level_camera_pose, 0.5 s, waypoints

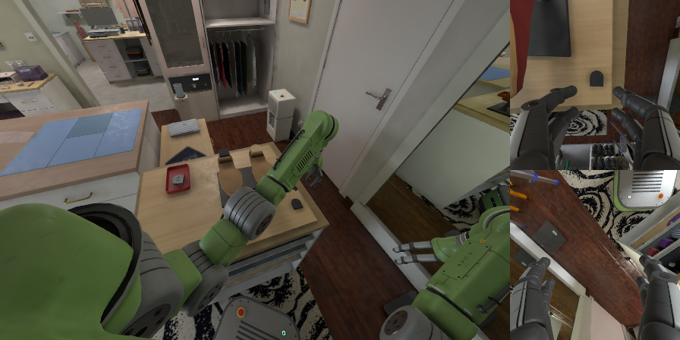R 527 585 146, 0 100 0, -94 0 34, 126, tips 18 -74 147, 18 74 147, -18 74 147, -18 -74 147. L 183 521 418, -1 100 0, 97 1 25, 52, tips 19 34 147, 18 -34 147, -18 -34 147, -18 34 147. Base. Head 20 47. Camera 690, 0 73 68, 100 0 0
R632646286500600500406500534126t500500500i500500500m500500500r500500500 L546630355499600500597501525052t500500500i500500500m500500500r500500500 B500500500 E500500

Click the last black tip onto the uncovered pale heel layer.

R632646287500600500406500534126 L547658353500600500597500525052
